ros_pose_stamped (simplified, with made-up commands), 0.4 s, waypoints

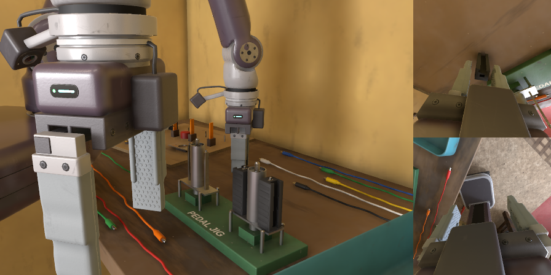R 331 -113 170, 0 0 -100, 0 -100 0, 94. L 330 366 61, 0 0 -100, 7 -100 0, 40. Base. Camera 470 -338 304, -28 93 -25, 96 29 -1
right_pose: {position: {x: 0.3312, y: -0.1128, z: 0.1697}, orientation: {x: 1.000, y: 0.000, z: -0.001, w: 0.001}}
right_gripper: {position: 0.0940}
left_pose: {position: {x: 0.3300, y: 0.3657, z: 0.0614}, orientation: {x: -0.999, y: -0.037, z: 0.001, w: 0.001}}
left_gripper: {position: 0.0404}
base: {forward: 0.0000, left: 0.0000, turn_left: 0.000}

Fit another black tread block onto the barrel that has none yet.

right_pose: {position: {x: 0.3311, y: -0.1129, z: 0.1697}, orientation: {x: 1.000, y: 0.000, z: -0.001, w: 0.000}}
left_pose: {position: {x: 0.3297, y: 0.3656, z: 0.0614}, orientation: {x: -0.999, y: -0.037, z: 0.001, w: 0.000}}
left_gripper: {position: 0.0004}
base: {forward: 0.0000, left: -0.0001, turn_left: 0.000}
